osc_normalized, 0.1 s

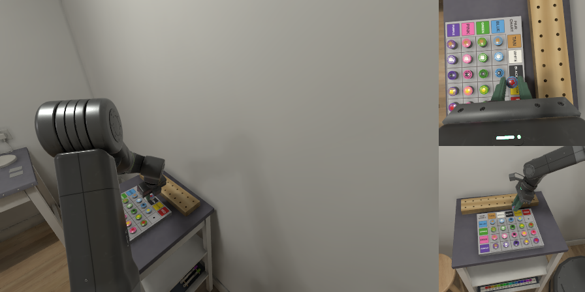R 531 -313 83, 41 0 -91, 1 -100 0, 25. Camera -108 -69 685, 58 -65 -49, -75 -67 0

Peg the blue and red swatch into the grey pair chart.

[-0.112, 0.061, -0.009, 0.000, 0.000, 0.000, 1.00]
